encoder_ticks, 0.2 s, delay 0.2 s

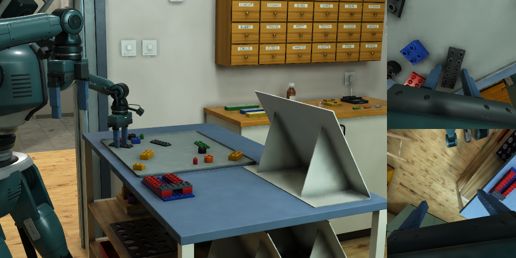R joints 118 52 -94 117 -66 98 -113, 369 -194 286, 0 0 -100, 0 100 0, 110. L joints 96 133 -118 123 -107 73 -11, 135 518 16, -1 0 -100, -10 -100 0, 44. Torso joints 434. Base. Camera 1049 -1260 503, -32 92 -21, 95 32 0
3386,2634,982,3382,1292,3163,761,110,3137,3557,705,3450,828,2877,1921,44,434,0,0,2048

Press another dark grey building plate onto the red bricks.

3387,2634,983,3381,1293,3164,761,110,3136,3557,708,3451,830,2878,1921,22,433,0,0,2048
